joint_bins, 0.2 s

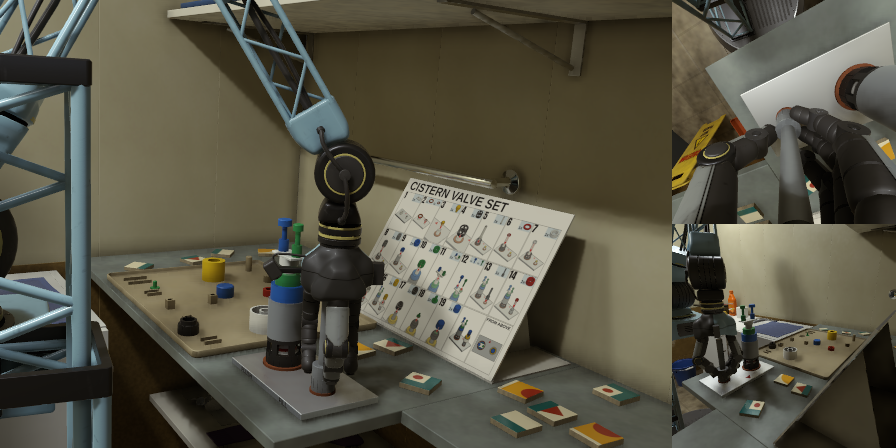R joints 63 24 -32 128 24 33 -94, 51 -490 57, 1 0 -100, 95 -32 0, 24, tips 0 -20 174, 30 16 177, 0 28 179, -30 10 175. Torso joints 500. Base. Camera -818 -86 447, 89 -41 -19, -40 -91 6

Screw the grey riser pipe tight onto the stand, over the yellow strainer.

123 129 122 128 130 130 145 14 128 130 127 128 126 128 128 126 128 128 127 128 128 128 128 128
